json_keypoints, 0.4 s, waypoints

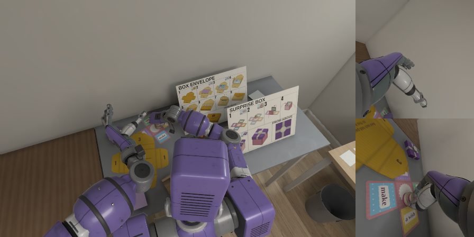R 668 -33 33, 31 -15 -94, 45 89 0, 12, tips 15 29 124, 15 66 125, 7 45 63, -10 43 56. L 428 105 527, 86 -50 -3, -50 -86 0, 96, tips 15 12 123, 21 -106 124, 4 -106 125, -13 -107 122. Base. Camera -8 86 1080, 53 -19 -83, -33 -94 0
{"right": {"points": [630.9, -14.9, 145.4, 660.7, -47.2, 32.6, 675.0, -19.0, 32.7], "thumb": [15.3, 28.5, 124.3], "index": [15.5, 65.6, 124.8], "middle": [6.6, 44.7, 63.1], "ring": [-10.0, 43.3, 56.0]}, "left": {"points": [324.6, 165.2, 530.5, 398.9, 54.6, 526.5, 457.5, 154.7, 526.5], "thumb": [15.0, 12.0, 123.1], "index": [21.1, -105.6, 124.2], "middle": [4.0, -106.2, 125.3], "ring": [-12.6, -106.9, 121.5]}, "base": [0.0, 0.0, 0.000]}

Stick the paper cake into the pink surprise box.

{"right": {"points": [638.0, -17.0, 145.5, 664.7, -49.6, 32.7, 676.9, -33.7, 32.7], "thumb": [16.0, 41.7, 120.2], "index": [17.3, 52.9, 121.2], "ring": [-10.0, 43.4, 56.0]}, "left": {"points": [324.6, 165.2, 530.1, 398.9, 54.6, 526.1, 457.4, 154.8, 526.2]}, "base": [0.0, -0.2, 0.000]}
